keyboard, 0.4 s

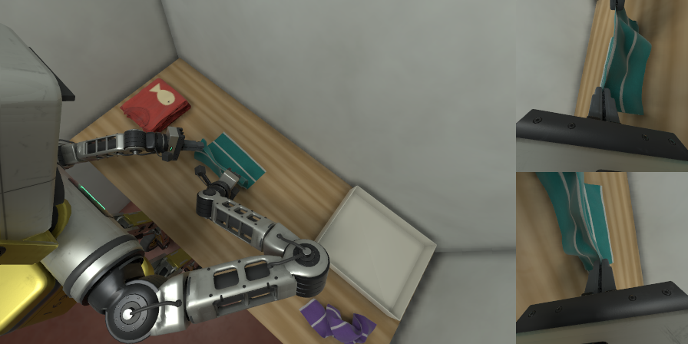R -25 759 259, 28 74 61, 50 -66 56, 2. L -151 767 375, 84 50 19, -39 82 -42, 2. Base. Camera 1653, 7 94 35, 100 -8 0

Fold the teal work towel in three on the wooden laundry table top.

R> a12 f5 s15 k3 j3 L> a13 f9 s14 z2
